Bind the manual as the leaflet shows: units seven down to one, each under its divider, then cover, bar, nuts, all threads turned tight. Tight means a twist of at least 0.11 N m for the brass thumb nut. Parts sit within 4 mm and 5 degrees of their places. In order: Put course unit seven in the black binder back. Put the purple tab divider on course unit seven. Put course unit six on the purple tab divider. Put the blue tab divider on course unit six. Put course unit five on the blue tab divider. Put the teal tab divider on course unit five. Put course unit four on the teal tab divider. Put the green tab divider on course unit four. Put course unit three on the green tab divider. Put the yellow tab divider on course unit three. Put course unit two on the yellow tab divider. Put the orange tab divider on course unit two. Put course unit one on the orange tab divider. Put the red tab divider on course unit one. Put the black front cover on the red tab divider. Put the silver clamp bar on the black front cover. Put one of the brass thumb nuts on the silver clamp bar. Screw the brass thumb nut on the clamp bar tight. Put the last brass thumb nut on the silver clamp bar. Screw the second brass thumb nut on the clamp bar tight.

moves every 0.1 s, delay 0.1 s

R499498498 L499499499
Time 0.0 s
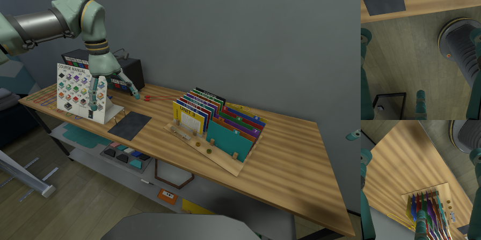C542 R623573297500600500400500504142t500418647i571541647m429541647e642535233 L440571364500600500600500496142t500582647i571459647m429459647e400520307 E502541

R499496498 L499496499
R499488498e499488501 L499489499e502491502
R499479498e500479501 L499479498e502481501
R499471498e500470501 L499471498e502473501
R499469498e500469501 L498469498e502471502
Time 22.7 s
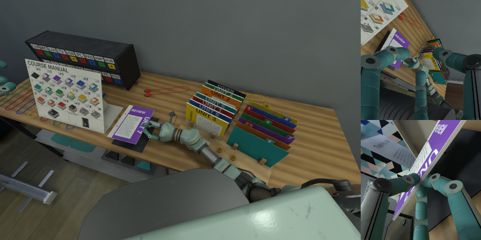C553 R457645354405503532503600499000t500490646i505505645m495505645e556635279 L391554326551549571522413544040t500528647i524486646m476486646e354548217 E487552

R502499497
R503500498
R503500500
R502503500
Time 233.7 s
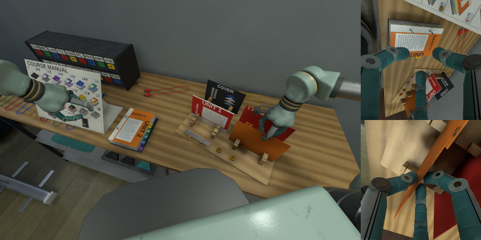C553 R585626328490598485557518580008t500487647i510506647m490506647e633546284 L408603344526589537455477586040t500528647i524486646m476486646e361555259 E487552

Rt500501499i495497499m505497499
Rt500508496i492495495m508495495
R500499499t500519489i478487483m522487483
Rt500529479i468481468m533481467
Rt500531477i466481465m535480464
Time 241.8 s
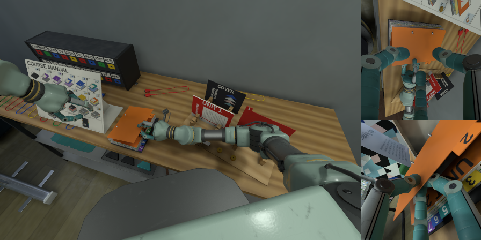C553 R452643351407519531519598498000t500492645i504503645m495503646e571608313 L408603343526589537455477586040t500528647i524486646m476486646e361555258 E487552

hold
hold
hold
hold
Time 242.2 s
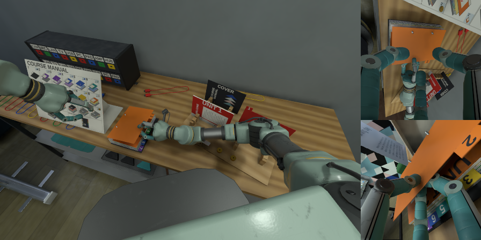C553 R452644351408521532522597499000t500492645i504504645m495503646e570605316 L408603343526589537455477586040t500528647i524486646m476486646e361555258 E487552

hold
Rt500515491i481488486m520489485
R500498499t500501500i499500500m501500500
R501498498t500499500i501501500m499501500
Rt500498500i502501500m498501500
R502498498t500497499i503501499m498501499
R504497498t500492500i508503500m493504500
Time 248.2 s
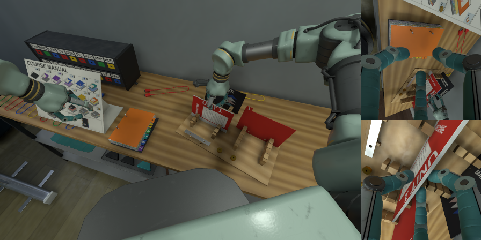C553 R537625369499600500558500582023t500480646i517510647m483510646e589536328 L408603343526589537455477586040t500528647i524486646m476486646e361555258 E487552

hold
hold
Rt500504500i497498500m503498500
Rt500505500i496497500m504497500
Rt500505500i496497500
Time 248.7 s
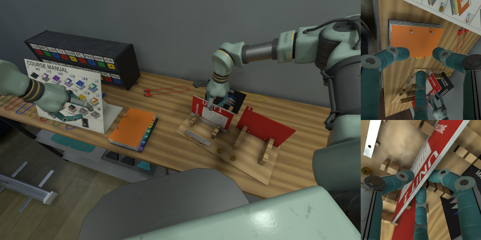C553 R537625369499600501558500582022t500481646i517510647m483510646e589536328 L408603343526589537455477586040t500528647i524486646m476486646e361555258 E487552

Rt500505500i496497500m504497500
Rt500505500i495497500m504498500
Rt500505500m504498500
Rt500499500i495497500m505497500
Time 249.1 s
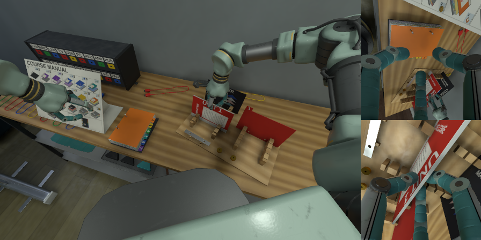C553 R537625369499600501558500582011t500487647i512507647m488507647e588536328 L408603343526589537455477586040t500528647i524486646m476486646e361555258 E487552

Rt500499500i500500499m505497500
Rm505496499
Rm505496499
Rt500513493i484490491m515491490
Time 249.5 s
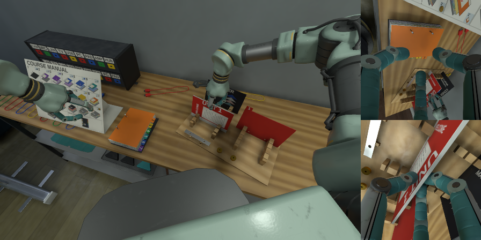C553 R537625369499600501558500582007t500486647i510506646m492505647e588536328 L408603343526589537455477586040t500528647i524486646m476486646e361555258 E487552

Rt500525485i471483478m527484476
Rt500532477i464479466m533480464
hold
Rt500530479i467481468
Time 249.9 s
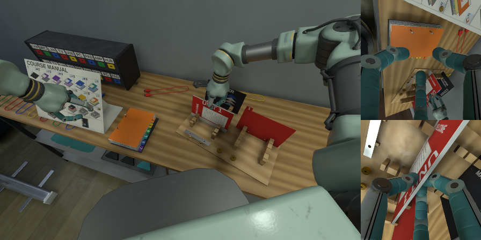C553 R537625369499600500558500582000t500488646i506504645m496503646e588536328 L408603343526589537455477586040t500528647i524486646m476486646e361555258 E487552

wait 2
R500495498
R500490498
R500481499
R500474500
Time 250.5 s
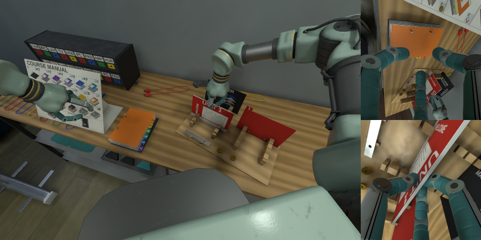C553 R537625368499600501558500582000t500489646i505504644m496504645e589536328 L408603343526589537455477586040t500528647i524486646m476486646e361555258 E487552

R495467503
R489463506
R478462511499501502500
R469464514498503504500
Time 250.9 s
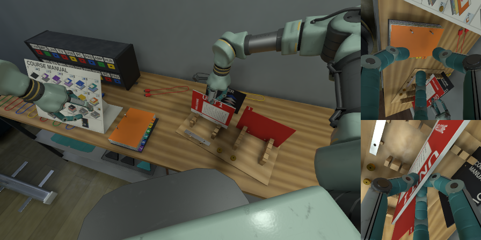C553 R536616369499600501558500582000t500489646i505504644m496504645e588531327 L408603343526589537455477586040t500528647i524486646m476486646e361555258 E487552

R461469511497506509500
R458474505495510514500
R457481497494513519500
R459487490492516523500
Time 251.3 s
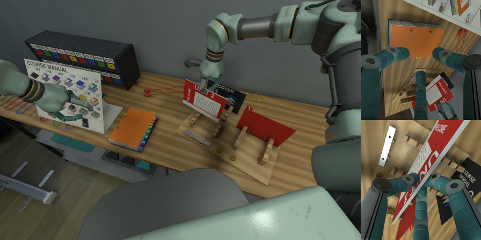C553 R525606373492600498562507578000t500489646i505504644m496504645e582528329 L408603343526589537455477586040t500528647i524486646m476486646e361555258 E487552

R460493486491518526500
R460498484491519527500
R460502484491519527500
R460505484491518527500
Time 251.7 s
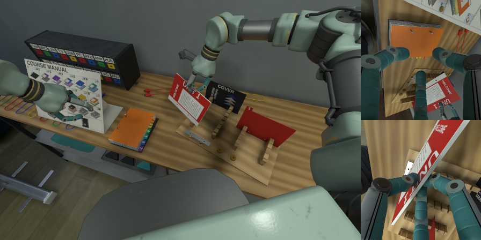C553 R511603370465594493570531564000t500489646i505504644m496504645e585535329 L408603343526589537455477586040t500528647i524486646m476486646e361555258 E487552

R459508484491518527500
R459511484491519527500e512541496
R459513483491519527500e509542496
R460515483491519527500
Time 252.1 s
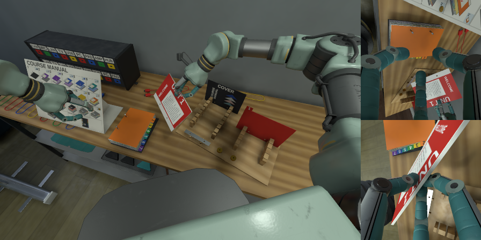C553 R498605366442581494569553548000t500489646i505504644m496504645e590547329 L408603343526589537455477586040t500528647i524486646m476486646e361555258 E487552

R459518483491519527500
R459521483491519527500
R458523483491519527500
R458527482491518527500
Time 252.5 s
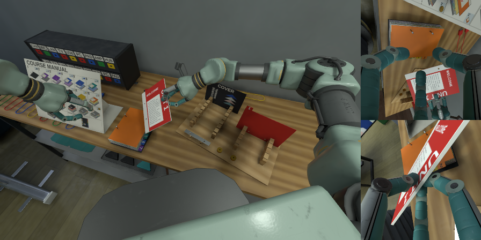C553 R482610361419558503557578526000t500489646i505504644m496504645e592560327 L408602343526589537455477586040t500528647i524486646m476486646e361555258 E487552

R458530481492518527500
R458534481492518527500e474562490
R460538482492518525500e470573481
R463540483493516523500e469584469
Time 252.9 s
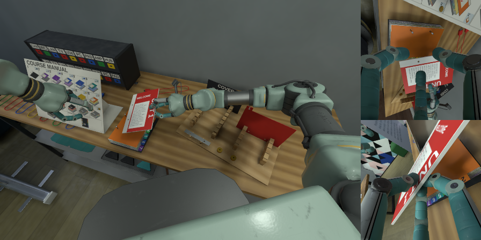C553 R469619357407533516535593508000t500489646i505504644m496504645e587577325 L408602343526589537455477586040t500528647i524486646m476486646e361555258 E487552

R472538487495513518500e472575468
R481534490497509513500e476553475
R490524493e483528487
R496515495e488511496
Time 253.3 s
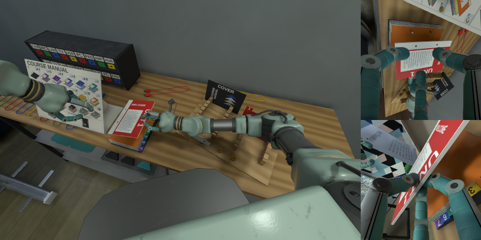C553 R459632353405515529514599497000t500489646i505504644m496504645e578600317 L408603343526589537455477586040t500528647i524486646m476486646e361555258 E487552

R499507497500501501500e494503500
hold
hold
hold
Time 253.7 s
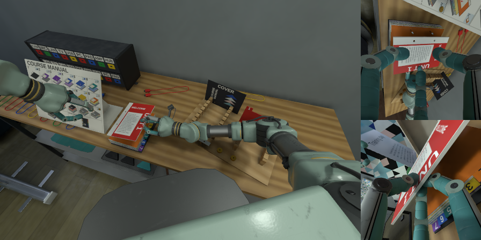C553 R457636353406512530512599496000t500489646i505504644m496504645e576603315 L408603343526589537455477586040t500528647i524486646m476486646e361555258 E487552

hold
R501498498500500501500
hold
R499500499
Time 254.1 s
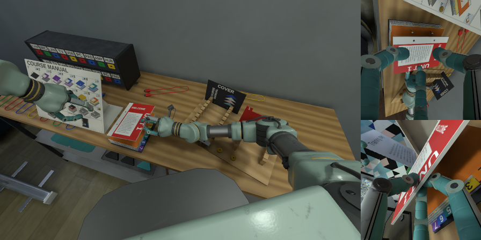C553 R457637353406512530512599496000t500489646i505504644m496504645e576603316 L408603343526589537455477586040t500528647i524486646m476486646e361555258 E487552

R496503500501501500500
R493507501
R491509501
R493510500501501501500
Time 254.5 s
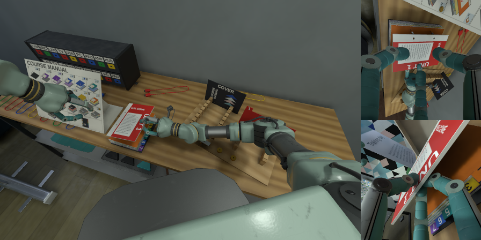C553 R456638353406512531511599497000t500489646i505504644m496504645e574604316 L408603343526589537455477586040t500528647i524486646m476486646e361555258 E487552

R496509499
R500507499
R501504500500501500500
R501501500
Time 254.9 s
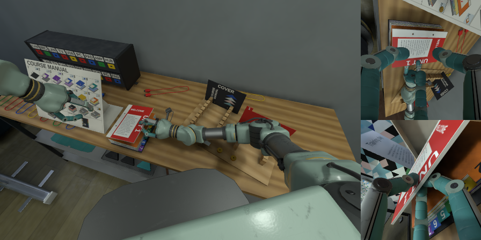C553 R454642353406511532511599497000t500489646i505504644m496504645e571605316 L408603343526589537455477586040t500528647i524486646m476486646e361555258 E487552

R499500500
R499500499
R499499498
R500499497
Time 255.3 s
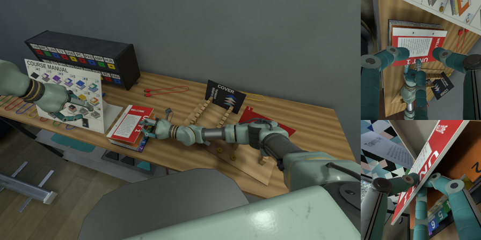C553 R454643354406512532511599497000t500489646i505504644m496504645e570606315 L408603343526589537455477586040t500528647i524486646m476486646e361555258 E487552

R500499496
R501499497
R502499498
R502501499
